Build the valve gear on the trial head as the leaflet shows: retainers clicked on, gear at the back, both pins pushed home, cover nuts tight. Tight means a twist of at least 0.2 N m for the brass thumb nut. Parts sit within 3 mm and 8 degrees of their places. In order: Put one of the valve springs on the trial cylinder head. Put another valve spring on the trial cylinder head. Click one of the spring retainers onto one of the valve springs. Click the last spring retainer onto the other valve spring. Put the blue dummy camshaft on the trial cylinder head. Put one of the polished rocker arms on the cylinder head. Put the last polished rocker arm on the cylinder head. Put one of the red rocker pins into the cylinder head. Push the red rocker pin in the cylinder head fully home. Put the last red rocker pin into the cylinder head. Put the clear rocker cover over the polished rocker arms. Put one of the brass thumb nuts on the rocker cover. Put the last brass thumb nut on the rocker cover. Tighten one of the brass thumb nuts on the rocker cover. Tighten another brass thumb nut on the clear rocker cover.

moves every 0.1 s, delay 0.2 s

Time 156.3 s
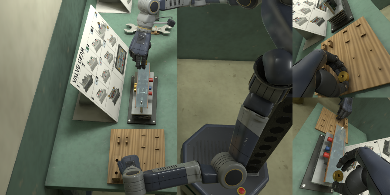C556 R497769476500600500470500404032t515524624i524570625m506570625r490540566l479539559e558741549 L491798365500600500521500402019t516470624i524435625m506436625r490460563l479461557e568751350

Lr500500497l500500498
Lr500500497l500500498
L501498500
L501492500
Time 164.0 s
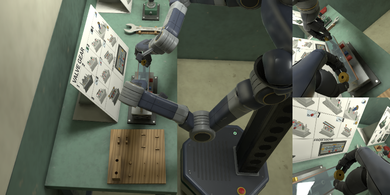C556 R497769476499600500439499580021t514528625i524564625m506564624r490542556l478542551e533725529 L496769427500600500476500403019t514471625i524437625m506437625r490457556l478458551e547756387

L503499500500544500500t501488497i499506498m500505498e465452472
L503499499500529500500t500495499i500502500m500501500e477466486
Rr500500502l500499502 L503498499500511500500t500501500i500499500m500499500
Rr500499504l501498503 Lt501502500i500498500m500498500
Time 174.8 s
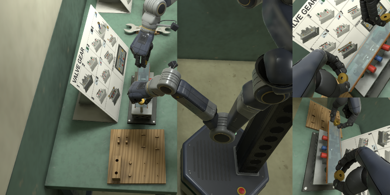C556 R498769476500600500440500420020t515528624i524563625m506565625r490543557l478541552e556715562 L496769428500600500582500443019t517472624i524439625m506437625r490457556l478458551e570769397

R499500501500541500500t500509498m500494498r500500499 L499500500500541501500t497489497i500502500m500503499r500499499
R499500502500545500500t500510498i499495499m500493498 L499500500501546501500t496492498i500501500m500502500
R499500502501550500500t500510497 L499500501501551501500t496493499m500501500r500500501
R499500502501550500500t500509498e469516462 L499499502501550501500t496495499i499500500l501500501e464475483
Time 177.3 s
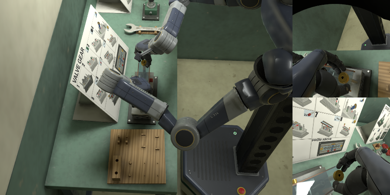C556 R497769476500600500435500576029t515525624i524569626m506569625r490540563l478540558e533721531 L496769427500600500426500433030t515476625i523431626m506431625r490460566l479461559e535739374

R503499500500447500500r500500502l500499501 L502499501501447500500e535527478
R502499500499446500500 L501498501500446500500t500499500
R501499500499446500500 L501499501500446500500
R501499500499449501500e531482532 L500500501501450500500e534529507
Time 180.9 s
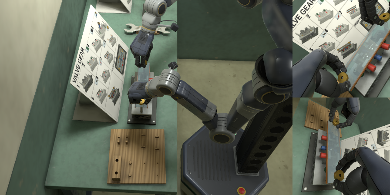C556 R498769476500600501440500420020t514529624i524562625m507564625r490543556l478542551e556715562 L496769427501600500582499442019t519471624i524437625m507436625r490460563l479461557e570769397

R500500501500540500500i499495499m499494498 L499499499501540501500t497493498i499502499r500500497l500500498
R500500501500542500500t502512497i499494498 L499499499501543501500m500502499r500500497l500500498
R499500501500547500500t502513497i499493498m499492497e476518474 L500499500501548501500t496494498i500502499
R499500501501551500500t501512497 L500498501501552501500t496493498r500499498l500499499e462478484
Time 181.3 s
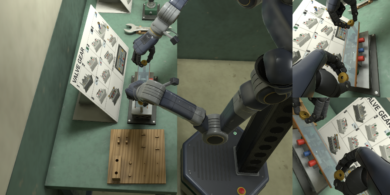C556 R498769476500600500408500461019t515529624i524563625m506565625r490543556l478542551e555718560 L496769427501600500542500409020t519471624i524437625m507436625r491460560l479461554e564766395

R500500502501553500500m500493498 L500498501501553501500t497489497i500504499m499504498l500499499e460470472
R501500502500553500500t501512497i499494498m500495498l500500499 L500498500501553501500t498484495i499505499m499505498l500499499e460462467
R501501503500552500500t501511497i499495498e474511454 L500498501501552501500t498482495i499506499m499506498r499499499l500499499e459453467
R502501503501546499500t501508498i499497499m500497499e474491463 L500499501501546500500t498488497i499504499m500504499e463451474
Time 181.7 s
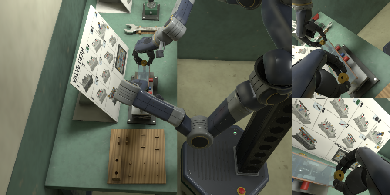C556 R497769476499600499411500546019t515528624i524562625m506564625r490543556l478542551e541728540 L496769427500600499457499410019t518471624i524438625m506436624r491459558l479460553e544753383

R502500502501528499500t500502500i500499500m500499500l500500501e481482479 L500499500501528499500t499497500i500501500m500501500r501500500e477466487
R502500502501511500500t500499500i500501500m500501500 L501498501501511500500t499502500i500499500m500499500r501501501l500501501
R502500502500503500500t500498500i500502500m500502500 Lt499504500i500498499m500498499
Rt500498500i500503500m500504500e499497501 L501499501t499504500
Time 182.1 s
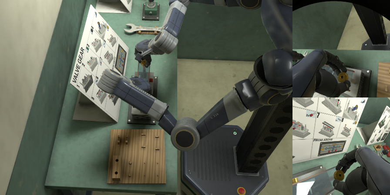C556 R497769476499600501441499581021t515527624i524563625m506564625r490543556l477542551e533724529 L496769427500600500422500438021t519471624i524436625m506435625r491459558l478459552e534739376

Rm500503500 Lt499502500i500498500
Rt500499500
R501499500500494500500i500501500e500493505 L501500499500495500500t499500500i500498501m500499501r500500501l500500501e500498494
R501499500500475500500e503478523 L501500499500475500500t498500500i500498500m500498501r499500502l501501502e509500475
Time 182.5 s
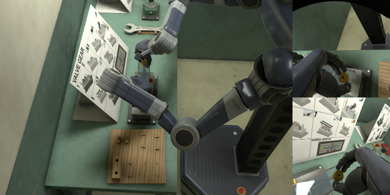C556 R497769477500600500441500581027t515525624i524565625m506567625r490543556l477542552e533724529 L496769427500600500421500438026t518475624i524434625m506434624r491460559l478460553e534739376

R501499500500456500500i500501500m500501500r500499502l501500501e513473539 L502499500500456500500t498500500l501502503e522511467
R502499500500448500500i500501500 L503499501500448499500t498500500r499499504l501502503
R502499500500446500500t500501500 L502499501500446500500i500499500r500500504l500500502
R502499500499445500500i500501500r500498503l501498503 L501499501500446500500r500499503l500500502
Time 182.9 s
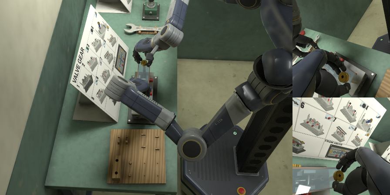C556 R497769476500600501411500546028t515524624i524566625m506568625r490542557l478542552e535716538 L496769427500600499457499410028t517475624i524432625m506432625r490460561l479462555e540741368

R501499500499447500500i500501500r500499505l500499503e534482537 L500499501501448500500t499500500r500500502
R501499499499454501500i500501500l501498505 L500500500501455500500r500500502l500500502
R501499499499460501500r500500504 L500500500500461500500
R501499499499463500500l501499503 L500500500500463500500l500499501
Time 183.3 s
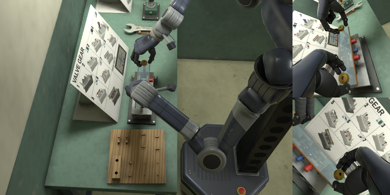C556 R498769476500600501408501461028t515525624i524568625m506568625r490541562l478540556e551707559 L496769428500600500543500410029t515475624i524431625m506432625r490459565l479462558e559756365

R499498500499465500500i500501500r500500502l500500502 L501500499500466500500
R499498500499467501500 L501500500499468499500
R500498500499469501500r500500501l500500501 L501500500499469499500
R501499499500466500500e497532494 L501500500499466500500
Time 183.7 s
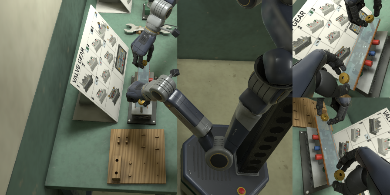C556 R498769476500600501441501419028t515525624i524569625m506568625r490541565l479539559e553702562 L495769427500600501583500444029t515475624i524431625m506432625r490459566l478461559e565762371

R501499499500461500500e494549486 L501500500499461500500
R501500499499457500500 L501500499500458500500
R501501500500452500500 L501500499500453500500
R502500499500453500500t500505500i500497500m500496500 L501500499499453499500t500495500i500504500m500504500
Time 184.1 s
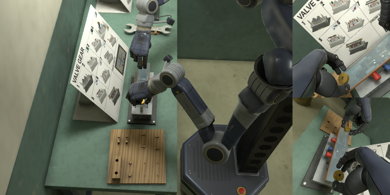C556 R498769476500600500495500400029t515525624i524569625m506568625r490540566l478539560e550717557 L495769427500600501600500499029t515475624i524431625m506432625r490459566l478461559e563764378

R501499499500468500500 L500500499499468500500
R501499499501482501500t499501500i500497500 L501500499499483500500t500499500
R502499499501488501500t499503499i500501500m500501500 L501499499499488500500t501493498i499500499m500501499
R501499499501489500500t500512496i499497499m500497498r500500499l500500499 L500499499500489500500t502484496i499504499m500504498r500500497l501500498e497500514
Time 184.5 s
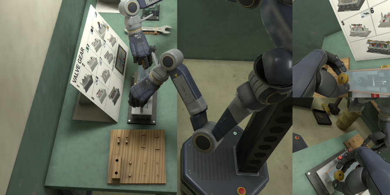C556 R498769476500600500543499410024t516527625i524566625m506565625r490540566l478539560e542718548 L495769427500600501589500546024t514474625i524435625m506435625r490459566l478461559e557762385

R500499499500489500500t501523493i498492498m500491497r500500497l501500497 L499498500501490500500t503476492i498508497m500508496e506506526
R500499498500489500500t502532487i498487496m499486494 L499499500500490500500t504469488i498511496m500511495r500500497l501499497e516511539
R501499498500490501500t501532487i499489496m499486494r500500497l501501497 L500500499499489500500t505472489i499509497r500500497e518509540
R501499498501490501500t500529488i499490497r500500497l501500498 L500500498500489500500i499509498m500512496l500500498e513504533
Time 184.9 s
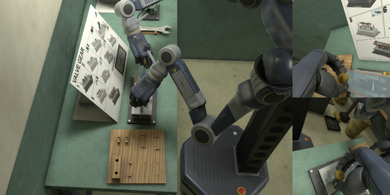C556 R498769477500600500558499418019t518530624i523563624m506564624r490540564l479539558e539717544 L496769428500600501580500560019t513471624i523438624m506436624r490459563l479461557e556763392

R501499497501489500500t499526490i499492498m500488495l500500498 L500500498500489500500t506474491m500511496r500500497l500500498e510501528
R501499497501492500500t498522492i499494498m500490496r500500497l500500498 L500500498500493500500t505477492i499508498m499510496l500500498e508500521
R501499497500499501500t497519493i499496498m500493497l500500498 L500500498500500500500t504480494i499506498m499508497r500499497l500499498
R501499497500515501500t497515495i500498499m500495498r500501497l500501498e509502512 L500500498500516500500t504484496i499504499m500505498l500499498
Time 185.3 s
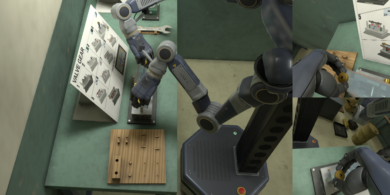C556 R498769477500600500570500429017t518530624i523562624m506564624r490540560l479540555e536715540 L496769427500600501568500573018t514471624i523438624m506437624r490459560l479460554e563765409

R501499497501536500500t496512496i500499500m500496498r500501497l500501498 L500501498500536500500t503488497i499502499m500504499r500499498l500499498
R501499497501549500500m500494498e531507534 L500501499500549500500t502489497m500503499r499499498l500499498
R500499497500553501500t499514496i499497500m500492498r500501498l500501499 L500500499500553500500t501490498i500501500m500502500
R499499497499551501500t500516495i499496499m500491497l500501499e532501529 L499500500501551501500t500488497i500503500m500503499r500499499
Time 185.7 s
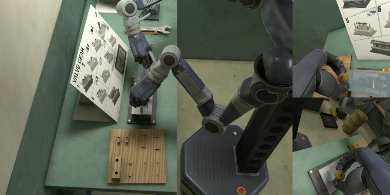C556 R498769477500600501532501405019t515530624i523563624m506565624r490541557l478541552e544717550 L496769427501600500594499535020t516471624i523437624m506437624r490458557l478459552e570769403

R498499498499546501500t501518495i499495499m500490497r500501499 L499501500501547501500t500485496i500505499m500505499r500499499
R498500499500543500500t500518495m500491497r500501499e516487516 L499500500501543501500t499486496
R498500500500540500500t500516495i500497499m500492497e511492510 L499500500501540501500t499487496i500504499m500504499
R498500500500537500500t500515496 L500500500501538501500t499489497i500502499m501502499
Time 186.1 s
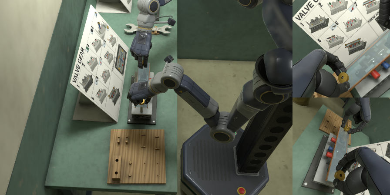C556 R498769476500600501468501405019t516530624i523562624m506564625r490542556l478542551e553717559 L496769427501600500596499472019t516471624i523437625m506437624r490457556l478458551e573770399

R499500501500537500500t500513496i500499499m500494498 L500500500501538500500t498490497
R499500501501538501500t500512497i499500500 L500500500500539500500t498491498i499501500
R499500501501540500500t500511497 L500500501500540501500
R499500502500544500500t500512497i499498500m499493498 L500500501501544500500t499487497i499504499m500504499
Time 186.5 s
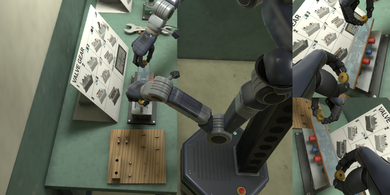C556 R498769476500600500417500444019t516530624i524563624m507565625r490543556l478542551e556716561 L496769427500600500558500419020t515472624i524436625m506437624r490457556l478458551e565767395

R499500502501549500500 L501500501501549500500
R499500502501550500500i500497499e469516463 L501499501501550500500t499488497i500503499m500503499e465477485
R499500503501547500500t499511497 L501499502501548500500t499490497i500502499e465474477
R500500504501546500500t499510497i500498499m500494498 L501499502500546501500t498491497m500502499e465468470
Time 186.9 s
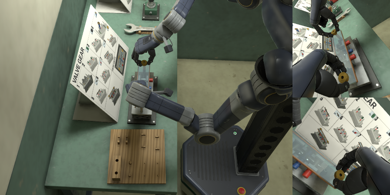C556 R498769476500600500401500512019t516530624i523563625m506565625r490543556l478542551e546725549 L496769427500600500491500400020t515472625i523437625m506437625r490457556l478458551e552760391

R501500504501546500500t499510497i499500500m500495498e477510458 L502499502500546501500i500501500e464459467
R502501503501545500500t499508498i499500500m500496499e475493464 L502500501501545500500t499492498m500501500e464452473
R502500503501531500500t500503499i500499500m500499499e480483478 L501499500501530499500t500497500i500501500e475464485
R503500503500513499500t500499500i501500500m500501500e490487491 L501499501500513499500t500501500i500500499m500499500
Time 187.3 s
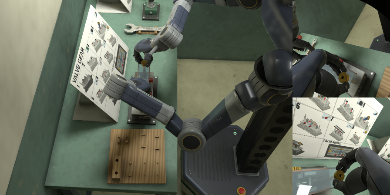C556 R497769476499600500432500573020t516529624i523563624m506564625r490543556l478542551e535727531 L496769427499600500429500430020t515472624i524436625m507436624r490457556l478458551e537743378

R503500503500504499500t500498500i501502500m500502500 Lt500503500i500499499m500499499
Rt500498500i500503500m500503500 Lt499504500i500497500m500497500
Rm500503500
Ri500501500 Lt500501500i500499500
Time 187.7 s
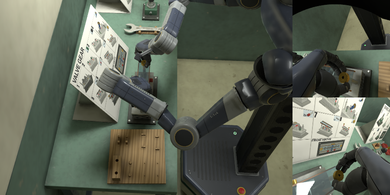C556 R498769477499600500441499581024t517526625i524564624m506566625r490543556l478542551e533724529 L496769428500600500421500439024t516474624i524435624m507435624r490457556l478458551e534739377

R501500500500497500500t499500500i500499500 L501500500500497500500m500499500r500501502l500501501e500498496
R500499500500479500500i500499500e502480519 L501499500500479500500i500499500m500499500r500502506l501502505e508500479
R500499500499458500500e510470538 L501499500500459500500i500498501m500499500r500500505l500501504e520509467
R502500500500448500500t499499500r500500501l500500501 L502499500500449500500r500501503l500501503
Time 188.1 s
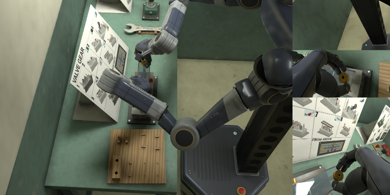C556 R497769477500600501431499572027t517525625i524565624m506568625r490543556l478542551e533720532 L496769428500600500430500428028t515475624i524433624m507433625r490459558l478460553e536739373

R503499500500446500500 L502499500500446500500r500500502l500500502
R502499500499446500500 L501499501500446500500r500500502
R502499500499446500500t500501499i500502500r500498504l500500502e535483538 L500499501500447500500m500499501r500500503l501500502
R502499500499452500500t500501500i500503501r500499504l501498504 L500499500500453500500
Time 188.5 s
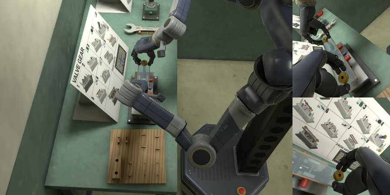C556 R497769476500600501401500510028t516524625i524565624m506568625r490542557l478542552e541714548 L496769427500600500493500400029t515476624i524431625m507432625r490459562l478460556e547748365

R501499499499459500500l501498504 L500500500500460500500r500500502l500500502
R501499499499462500500r500500502e509477509 L500500500500463500500r500500502
R500498499499465501500t499500500r500498503l500499502 L500500499500465500500r500501501
R500498500499468501500r500498503l500499502 L501500499500468500500t500499500r500501501
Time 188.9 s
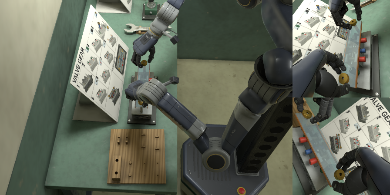C556 R498769476501600501417502444029t516525625i524568625m506568625r490541561l478540556e552706560 L496769428500600500559500419030t515476624i524431625m507431626r490459565l478460558e561758366

R500499500499468500500r500499503l500500502 L502500500500469500500l501501501
R500499499499466500500i500501500l501500502e498531495 L501500500499466500500
R501499499499462501500e495549487 L501500499499462499500
R502499499500458500500r500501501e488542480 L501500499499459499500
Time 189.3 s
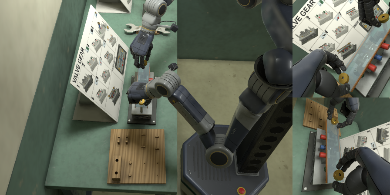C556 R498769476500600501461501408029t515525625i524568625m506568625r490539564l478539558e553707561 L495769427500600501594500465029t515475624i524431625m507431626r490460566l479461560e566764374

R502500500500453500500r500501501l500500501 L500500499499454500500
R502500499500451500500t500505500i500495500m500497501 L500500499499452500500t500496500i500504500m500505500
R501500499500465500500t500507499i500497500m500498500e475495477 L501499499500465500500t500494499i499503500m500504499
R500499499501481501500t502520494i499491497m500492497r500500498l500500498 L501499499500481500500t502481495i499508498m499509497r500500498l500499498
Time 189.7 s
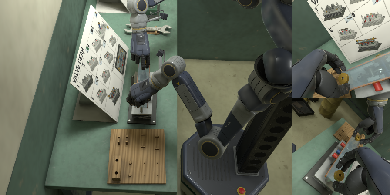C556 R498769476500600500529500404027t515525625i524568626m506568625r490540566l479539560e545719550 L495769427500600501595500532028t515475625i524432625m507432626r490460566l479461560e558762383

R501499499501488501500t503532487i498486495m499486494r500500497 L501499499499488500500t504468487i498513495m499513493r500500497l501500497
R502499498500489500500l501500497 L500499499499489500500t504468487i498512495m499512494r500500497l501500497e494497511
R502498498500489500500t502525491i499490497m500490496r500500497l501501497 L499498499500489500500t503473490i498510497m500512495r500500497l501500497e501502519
R502498498501490500500t501524491r500500497 L498496499501490500500i499510497r500500497e511508533
